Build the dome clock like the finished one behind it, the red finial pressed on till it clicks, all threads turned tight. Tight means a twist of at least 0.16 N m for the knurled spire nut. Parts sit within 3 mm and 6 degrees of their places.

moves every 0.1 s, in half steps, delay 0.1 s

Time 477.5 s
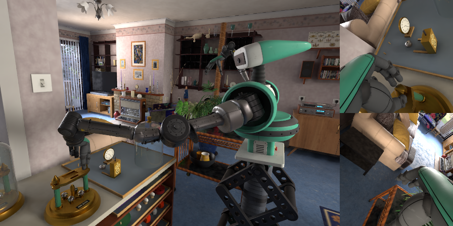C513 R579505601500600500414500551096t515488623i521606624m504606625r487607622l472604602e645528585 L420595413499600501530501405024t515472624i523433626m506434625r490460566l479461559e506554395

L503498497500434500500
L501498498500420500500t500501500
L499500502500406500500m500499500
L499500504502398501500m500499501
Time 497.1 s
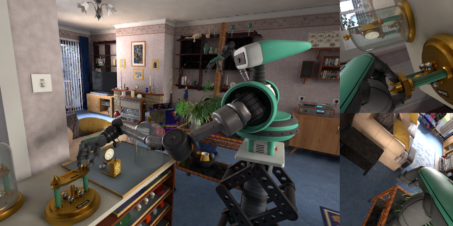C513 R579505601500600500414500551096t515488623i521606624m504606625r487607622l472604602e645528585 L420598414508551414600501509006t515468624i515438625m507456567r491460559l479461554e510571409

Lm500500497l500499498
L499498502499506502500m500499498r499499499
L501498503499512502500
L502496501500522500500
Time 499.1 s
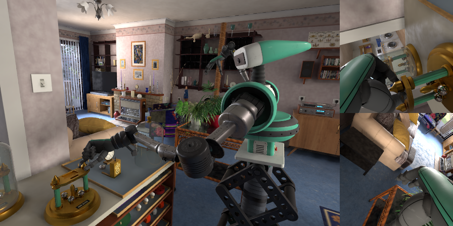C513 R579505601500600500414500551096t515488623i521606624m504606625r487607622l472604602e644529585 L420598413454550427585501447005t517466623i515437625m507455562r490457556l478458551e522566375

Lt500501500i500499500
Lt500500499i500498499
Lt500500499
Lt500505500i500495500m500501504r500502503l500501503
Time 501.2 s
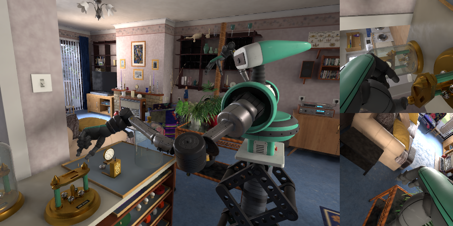C513 R579505601500600500414500551096t515488623i521606624m504606625r487607622l472604602e644529585 L420585413469566432591501460018t515477625i515430625m506457574r490460566l479460559e519564378

L489492485528476489500
L489494485527478491500
L487496484529478492500
L488498482528476494500
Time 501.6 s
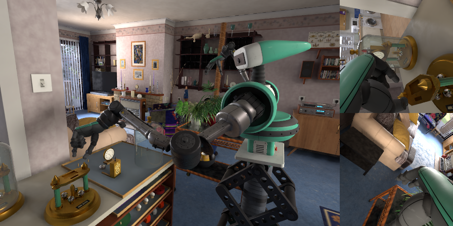C513 R579505601500600500414500551096t515488623i521606624m504606625r487607622l472604602e644529585 L418584411485581444597501476018t515477625i515430625m506457574r490460566l479460559e516564383

L489500483527476496500
L489500483529478496500
L489500483531478497500
L490500481529476498500
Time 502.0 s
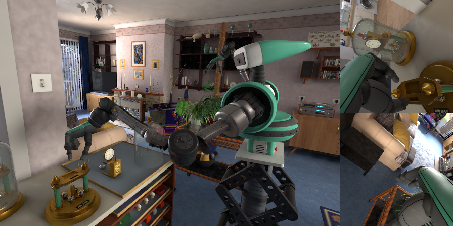C513 R579505601500600500414500551096t515488623i521606624m504606625r487607622l472604602e644529585 L415585407497593462600501494018t515477625i515430625m506457574r490460566l479460559e514564386

L490500481528476500500
L490500481529478503500e502496494
L491500479529478503500
L493500480528476505500
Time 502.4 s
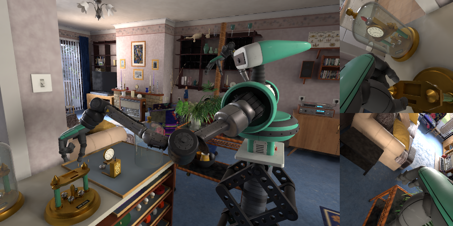C513 R579505601500600500414500551096t515488623i521606624m504606625r487607622l472604602e645528585 L413585404501599483599501511018t515477625i515430625m506457574r490460566l479460559e513563387

L495502481528476505500
L493500480529478507500
L493498480529478509500
L495498481527476508500
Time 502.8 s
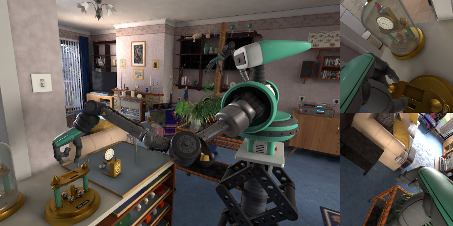C513 R579505601500600500414500551096t515488623i521606624m504606625r487607622l472604602e645528585 L412585401497600506596501529018t515477625i515430625m506457574r490460566l479460559e515564385

L497498481526476510500
L497498481527478513500
L497498481527478513500
L497498481525476512500
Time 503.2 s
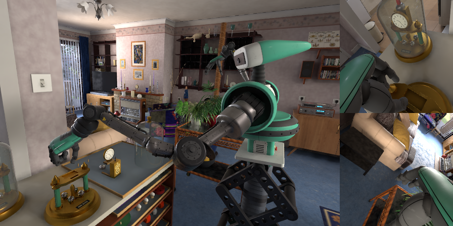C513 R579505601500600500414500551096t515488623i521606624m504606625r487607622l472604602e645528585 L410585397487596525589501545018t515477625i515430625m506457574r490460566l479460559e518567383

L498500482525476514500
L498500482524478516500
L498500482523478518500
L498502482523478518500
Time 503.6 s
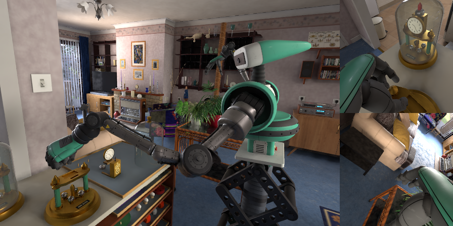C513 R579505601500600500414500551096t515488623i521606624m504606625r487607622l472604602e645528585 L409584394471587539580500560018t515477625i515430625m506457574r490460566l479460559e522572381

L500506483522476520500
L500508485522476521500
L501512487520478521500
L500514489520478521500
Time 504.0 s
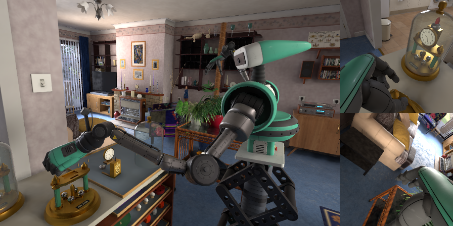C513 R579505601500600500414500551096t515488623i521606624m504606625r487607622l472604602e645528585 L408585390451574546568500573018t515477625i515430625m506457574r490460566l479460559e528580382

L501516492519476522500
L501518496517478522500
L503520499515480521500
L502516501512482520500
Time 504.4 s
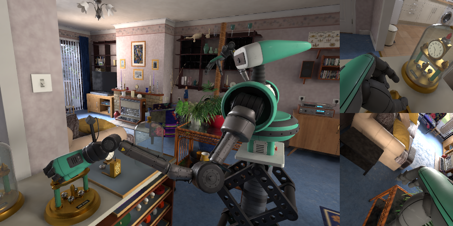C513 R579505601500600500414500551096t515488623i521606624m504606625r487607622l472604602e645528585 L408588389432558545555499583018t515477625i515430625m506457574r490460566l479460559e534589387

L502512501508486514500
L502506501505492508500
hold
hold
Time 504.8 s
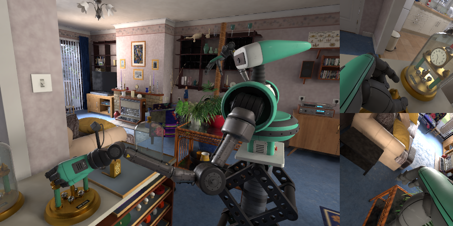C513 R579505601500600500414500551096t515488623i521606624m504606625r487607622l472604602e645528585 L408590389424549542548499588018t515477625i515430625m506457574r490460566l479460559e538594393

hold
L499510497t500496499i500503499
L498522495499498502500t500492498i500507498m500500499r500499498l500500499
L500526496t500497500i500502500m500500501r500499500l500501501
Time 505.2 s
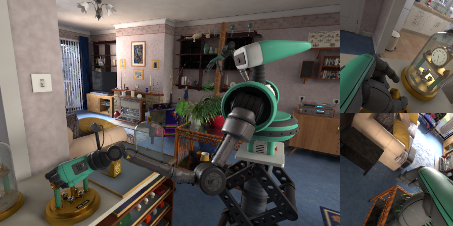C513 R579505601500600500414500551096t515488623i521606624m504606625r487607622l472604602e645528585 L408591388424549542548500588015t515474624i515432625m506457574r490460566l479460559e538594393

L501526498t500494499i501505499m500500499r500500499l500500499
L500520500t500504501i500497501m500500501r500500501l500500501e504502495
L500512500
hold
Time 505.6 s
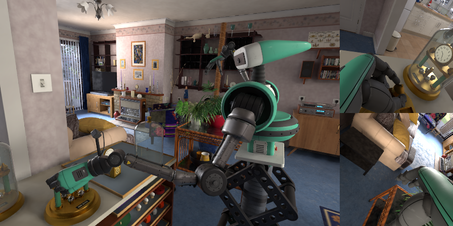C513 R579505601500600500414500551096t515488623i521606624m504606625r487607622l472604602e645528585 L408596388423548541547500588012t515472624i516433625m506457574r490460565l479461559e539595394

L500502500
Lt500496500i500502500
Lt500494500i500508500
Lt500494500i500510500
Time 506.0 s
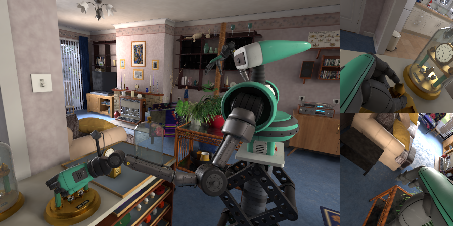C513 R579505601500600500414500551096t515488623i521606624m504606625r487607622l472604602e644528585 L408597388423548541547500588013t515473625i516433625m506457574r490459566l478461560e539595394

Lt500495500i500505500
Lt500492498i501507498m500500499
Lt502479492i504520492m500500497r500500497l500500498
Lt504467485i506531484l501500497
Lt504465483i506534482m500500497r500500497
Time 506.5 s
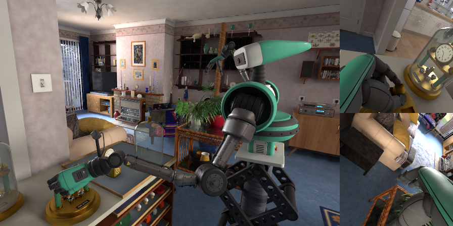C513 R579505601500600500414500551096t515488623i521606624m504606625r487607622l472604602e644529585 L408597388423548542547500588007t515469624i516437626m506457573r490459565l478461559e539595394

Lt504465483i506535482m500500497r500500497l501499497
Lt505465484m500500497
Lm500500497r500500497l500500498
Lm500500497r500500497l500500498
hold
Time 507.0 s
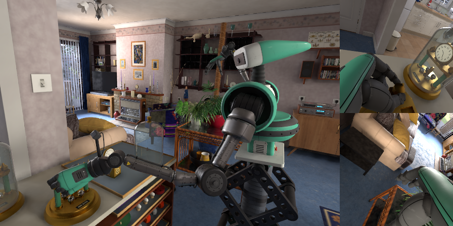C513 R579505601500600500414500551096t515488623i521606624m504606625r487607622l472604602e644528585 L408597388423548542548500588006t515468624i516438625m507456568r491460560l479460555e539595393

Lm500500497r499499497l500499498
hold
hold
Lm500499498r500499499l500499499
hold
L501500498
Lr500499499l500500499
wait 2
L501500498500506500500
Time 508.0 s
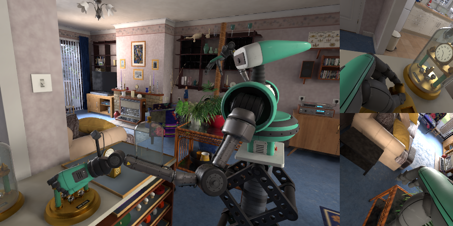C513 R579505601500600500414500551096t515488623i521606624m504606625r487607622l472604602e644528585 L408597388423548542548500588006t515468624i516438625m507455563r490457556l478458551e539595393

L500500496500512500500
L498500495498520499500
L498500495498528499500
L497500492500534500500
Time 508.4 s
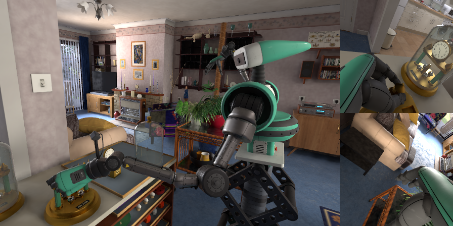C513 R579505601500600500414500551096t515488623i521606624m504606625r487607622l472604602e644529585 L408597388427549548555500583006t515468624i516438625m507455563r490457556l478458551e540593388

L496500494500538500500
L498498495500538500500t504463482i507532483
L498498493501538498500
L497498492501536498500
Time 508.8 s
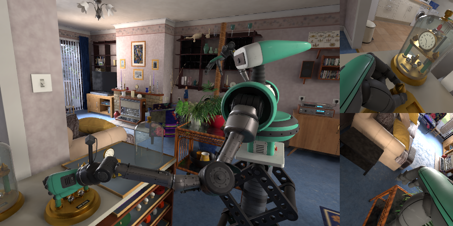C513 R579505601500600500414500550096t515488623i521606624m504606625r487607622l472604602e644529585 L407597388442549565575501566007t517469624i516440625m507456563r490457556l478458551e538582374

L498498495500534500500
L497496497499530502500t501463483i506530485
L499496497502526501500t501462482
L501496498502516501500
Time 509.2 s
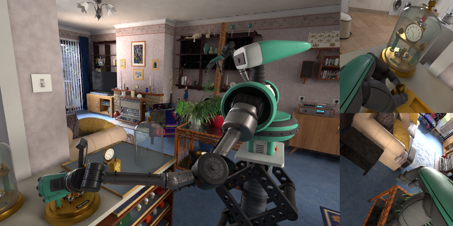C513 R579506601500600500414500551096t515488623i521606624m504606625r487607622l472604602e644529585 L407597387459550577588501547007t518470625i516440624m507456563r490457556l478458551e532576374

hold
hold
Lt500471488i504524489
Lt500490497i502509497
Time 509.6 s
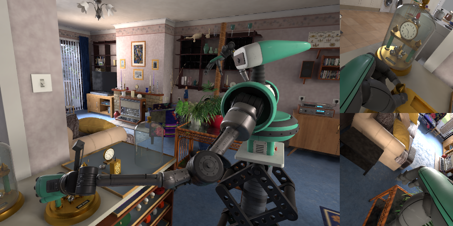C513 R579505601500600500414500551096t515488623i521606624m504606625r487607622l472604602e644529585 L407597387464549579591501541007t518469625i516440624m507456563r490457556l478458551e529575375

Lt500501500i499500500
Lt499501500i497499500
Lt500501500i499499500
Lt500502500i500499500
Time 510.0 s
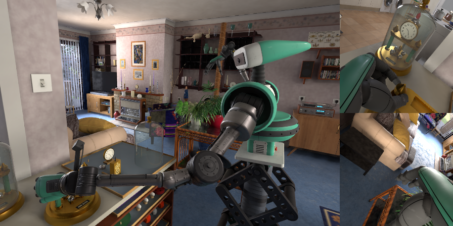C513 R579505601500600500414500550096t515488623i521606624m504606625r487607622l472604602e644528585 L407597387464549579591501541010t518472625i516438625m507456563r490457556l478458551e529575375

Lt500505500i500496500m500500502r500501502l500501501
Lt498504500i500494500m500503504r500503503
Lt498501499m500501507r500502506l501502505
Li500499500m500500506r500501504l501501504
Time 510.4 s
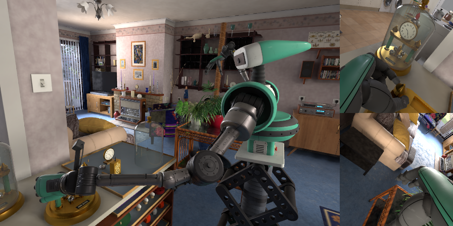C513 R579505601500600500414500550096t515488623i521606624m504606625r487607622l472604602e644528585 L407597387464549579591501541016t518476625i515434625m507456565r490459557l478459551e529575375

L500500500500498500500t499499499m499499506r500500503
L502500501500486500500t499499500m500500502r500500502l501501504e520502482
L504502501501474498500m500500502r500500502l501501504
L507500503498466499500m500500502r500500502
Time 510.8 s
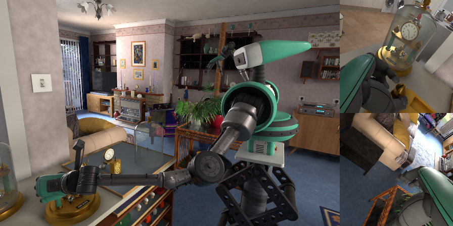C513 R579505601500600500414500551096t515488623i521606624m504606625r487607622l472604602e645528585 L407597387461549578590501544015t516475624i515432625m506457572r490460562l479461556e531575374

L507498505500464500500r500500502
L505500508502464501500r500500502
L503500508502464501500
L502500505502464501500
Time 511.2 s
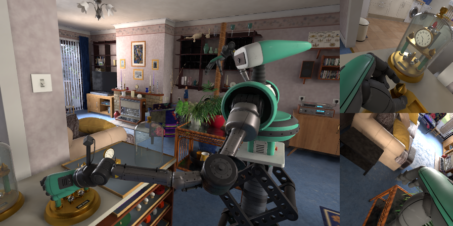C513 R579505601500600500414500551096t515488623i521606624m504606625r487607622l472604602e645528585 L408597388443549566576500565015t515474624i516432625m506457574r490460565l479461559e539576369

L502498505500462500500
L502500505500464500500
L503500503500468500500
L501500503500480500500
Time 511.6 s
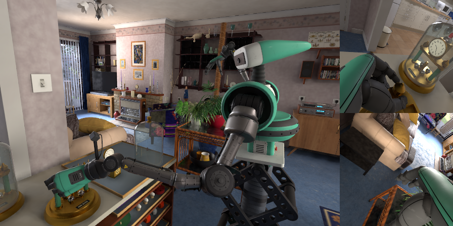C513 R579505601500600500414500551096t515488623i521606624m504606625r487607622l472604602e645528585 L408597388427549549556500583015t515474624i516432625m506457574r490460566l479461559e541589381

L500500500500492500500
hold
Lt500498500i500501500
Lt500496500i500507500
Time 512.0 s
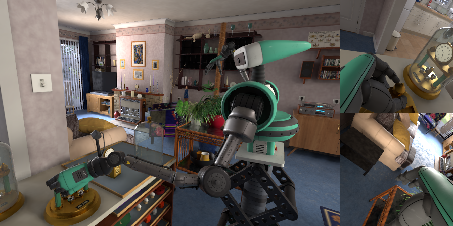C513 R579505601500600500414500550096t515488623i521606624m504606625r487607622l472604602e645528585 L408597388423548542548500588015t515474624i516432625m506457574r490460566l479461559e540592387

Li500509500
Lt500496500i500504500
Lt500501500i500501500
L499500502t501487496i502514495m500499499r500500499l500500499
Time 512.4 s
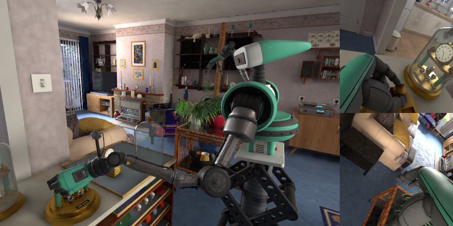C513 R579505601500600500414500551096t515488623i521606624m504606625r487607622l472604602e645528585 L408597388423549542548500588009t516470624i515437625m506457574r490460565l479461559e540592387

Lt502474490i505527489m500500497r500500497l500500498
Lt504465484i507535482m500500497l501500497
Lm500500497r500500497
Lm500500497r500500497l501499497
Lm500500497r500500497
Lm500500497r500500497l500500498
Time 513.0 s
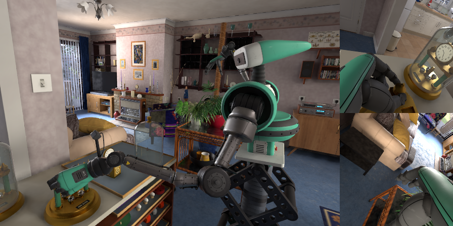C513 R579505601500600500414500551096t515488623i521606624m504606625r487607622l472604602e645528585 L408597388423549542548500588007t516469624i515438625m507456570r490460561l479461556e540592387

Lm500500497r500499497l500500498
hold
Lt503467485m500500497l500499498
Lr499499499
L500498500500506500500
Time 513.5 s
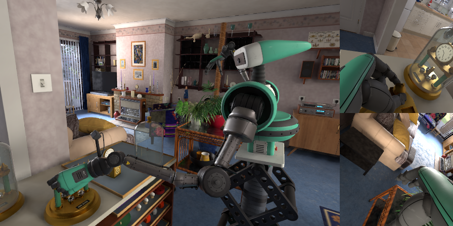C513 R579505601500600500414500551096t515488623i521606624m504606625r487607622l472604602e645528585 L408597388423549542547500588007t516469624i515438625m507456565r491459558l479460552e540592387

L499498497500514500500m500499498r500499499l500499499
L498498495500522500500
L498498495500530500500
L495498496500536500500t503466484r499499499l500499500
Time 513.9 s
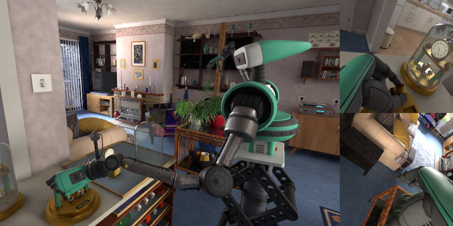C513 R579505601500600500414500550096t515488623i521606624m504606625r487607622l472604602e645528585 L408597388429549550557500582008t516469624i515438625m507455563r490458557l478459551e540590382

L495498496500538500500
L494498498500536500500
L494498500500534500500e477440465
L492498499500534500500
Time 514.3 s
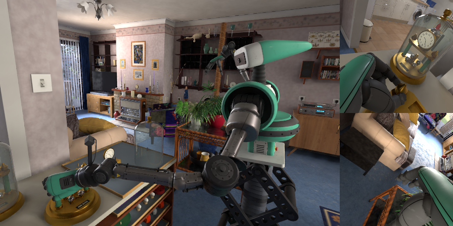C513 R579505601500600500414500550096t515488623i521606624m504606625r487607622l472604602e645528585 L408597387444549567577500564007t516469624i516440624m507455562r490457556l478458551e539576368

L494498498500532500500
L496498500500530500500
L495498502500526500500t502465484i506531485r500499500
L497496501502518501500
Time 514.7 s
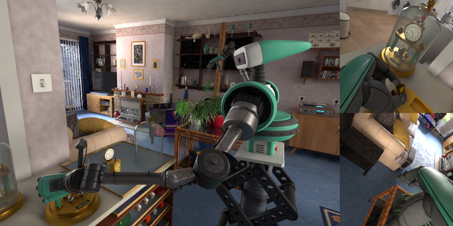C513 R579505601500600500414500551096t515488623i521606624m504606625r487607622l472604602e645528585 L407597387460549577589500545007t517470624i516440624m507455562r490457556l478458551e533572370

hold
L501496503500502500500
hold
Lt501469487i505527488
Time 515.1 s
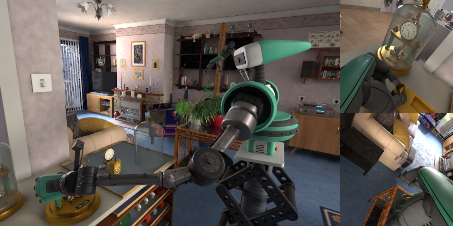C513 R579505601500600500414500551096t515488623i521606624m504606625r487607622l472604602e645528585 L407597387464549579591501541007t517470624i516440624m507455562r490457556l478458551e530572372

Lt500486496i502512496
Lt500501500i500499500
Lt500501500
Lt500501500i500499500
Lt500502500i500499500
Lt500504500i500497500m500500501
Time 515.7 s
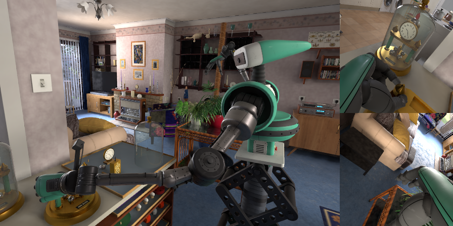C513 R579505601500600500414500551096t515488623i521606624m504606625r487607622l472604602e645528585 L407597387464549579591501541011t516472624i515437625m507455562r490457556l478458551e530572372

Lt500505500i500493500m500500502r500500503l500500503
Li500493500m500502507r500502506l501502505
Lt500501500i500497500m500501509r501504505l501503506
Lt499500500m500501507r500502505
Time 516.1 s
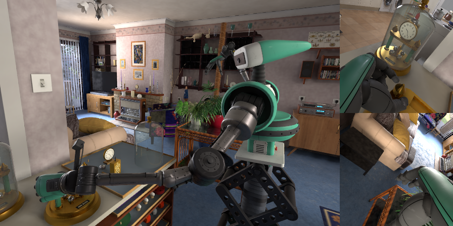C513 R579505601500600500414500551096t515488623i521606624m504606625r487607622l472604602e645528585 L407597387464549580591500541019t516477624i515430625m507457567r490458561l478459555e530572372

Lm499499505r500501504l500500502
Lm499500502l500500502
Lm500500502r500500502
Lm500500501
hold
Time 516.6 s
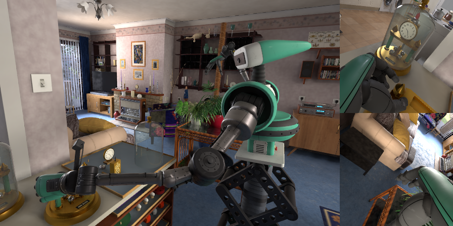C513 R579505601500600500414500551096t515488623i521606624m504606625r487607622l472604602e645528585 L407597387464549580591500541018t515477624i515430625m506457574r490460566l478461559e530572372

L500488500
L500474500
L500462500
L501454498
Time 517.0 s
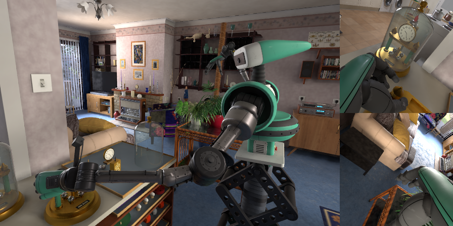C513 R579505601500600500414500551096t515488623i521606624m504606625r487607622l472604602e645528585 L407593387465549580591500541018t515477624i515430625m506457574r490460566l478461559e530571371

L500466500
hold
L500498500
hold
hold
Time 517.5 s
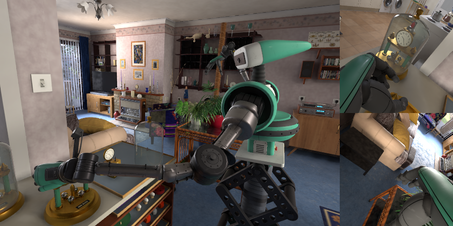C513 R579505601500600500414500551096t515488623i521606624m504606625r487607622l472604602e645528585 L407588387465549580591500541018t515477624i515430625m506457574r490460566l478461559e530569369

Lt500502500i500496501m500500502
Lt500511502i500485503m499498517
Lt500524501i502474501m498479540
Lt500530499i505474499m499455546
Lt500524497i505480497m500446531
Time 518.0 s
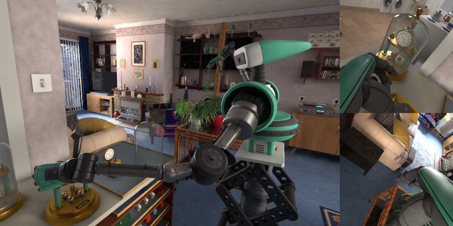C513 R579505601500600500414500551096t515488623i521606624m504606625r487607622l472604602e645528585 L407588387465549580591500540051t515494626i517409627m505447606r490460566l478461559e530569369

Li506489497m502460509
Li504496499m502478500
hold
hold
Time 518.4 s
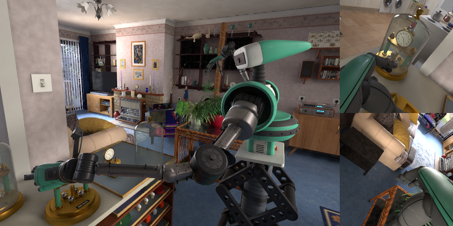C513 R579505601500600500414500551096t515488623i521606624m504606625r487607622l472604602e645528585 L407588387465549580591500540096t515512623i523396625m506396625r490460566l478461559e530569369

hold
hold
L503478520494508498500t500490502i500505501m500505500
L507458543487518495500t500485502i500511501m500510500
L511460571483522495500t500485501i500512501m500512500
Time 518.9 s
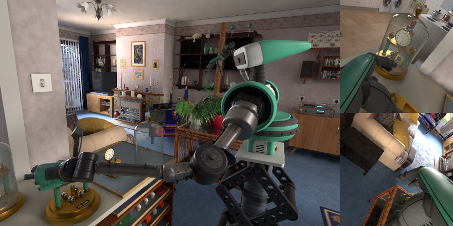C513 R579505601500600500414500551096t515488623i521606624m504606625r487607622l472604602e645528585 L407586389467551580592500538096t515510624i524396625m506395625r490460566l478461559e530568369

L515476594481524495500t500490500i500511500m500512500e486474497
L517492605481526495500t500491500i500511500m500512500
L516504607480526496500t500488500i500510500m500512500
L514512608480524496500t500489500i500510500m500512500
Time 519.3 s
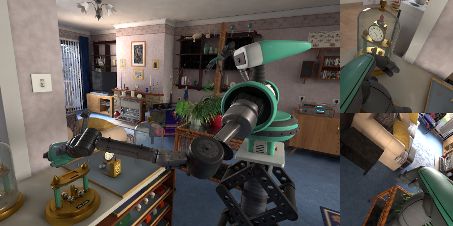C513 R579505601500600500414500551096t515488623i521606624m504606625r487607622l472604602e645528585 L411581408483563576598501521067t515493625i524412626m506411625r490460566l478461559e527562369

L512516606479524498500t500491500i500511500m500512500
L514518606481526499500t500491500i500512500m500512500
L514522606481528499500t500491500i500512500m500512500
L512526608480530501500t500494500i500507500m500505500
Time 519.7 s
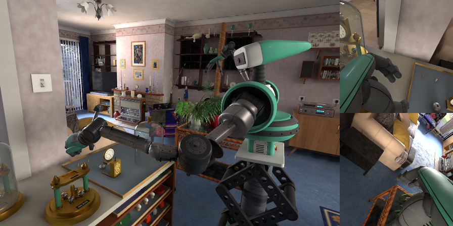C513 R579505601500600500414500551096t515488623i521606624m504606625r487607622l472604602e645528585 L414585431498574567600501502039t515480625i524426626m506427625r490460566l478461559e520564376

L510528607481530503500t500495500i500504500m500504500
L508530606481530503500t500497499i500503499m500502499
L509532604481530503500t501492498i500505499m500505499r500500499l501500499
L509534604483530506500t500499500i500501500m500501500r500499500l501500500
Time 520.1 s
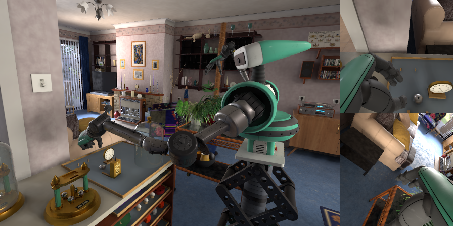C513 R579505601500600500414500551096t515488623i521606624m504606625r487607622l472604602e645528585 L416592453511583555598501480024t515473625i524434626m506434625r490460566l478461559e513566391

L509534602484528507500i500499500
L507534597484526507500r500500501l500500501
L506534588486522508500m500499500
L505528569489516506500
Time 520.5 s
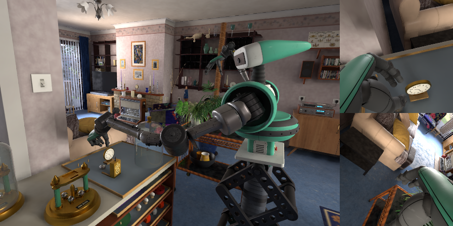C513 R579505601500600500414500551096t515488623i521606624m504606625r487607622l472604602e645528585 L418600475518590540591501459021t515472625i524435625m506435625r490459566l479461559e507565409

L505520547492512503500
L502510522
L502502507
hold
